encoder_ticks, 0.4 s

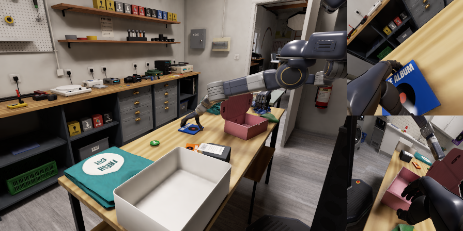R joints 55 71 -89 67 123 -90 -86, 442 -222 938, -21 19 -96, -14 96 23, 30, tips 15 24 125, 21 69 126, 4 69 126, -12 70 122, -28 72 109. L joints 23 70 -105 48 44 -48 74, 677 218 807, 0 1 -100, -92 -38 0, 96, tips 15 26 115, 21 -116 118, 4 -118 119, -13 -117 115, -28 -110 99. Torso joints 615. Base. Camera -311 983 1336, 80 -50 -33, -53 -85 -1
2675,2856,1035,2813,3443,1019,1069,30,15,24,125,21,69,126,4,69,126,-12,70,122,-28,72,109,2312,2843,853,2598,2551,1501,2891,96,15,26,115,21,-116,118,4,-118,119,-13,-117,115,-28,-110,99,615,0,0,2048

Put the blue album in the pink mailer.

2674,2856,1035,2811,3443,1019,1069,30,15,24,125,21,69,126,4,69,126,-12,69,122,-28,72,109,2310,2842,853,2595,2556,1502,2887,96,15,24,116,21,-114,119,4,-110,124,-12,-110,120,-28,-104,103,614,0,0,2048
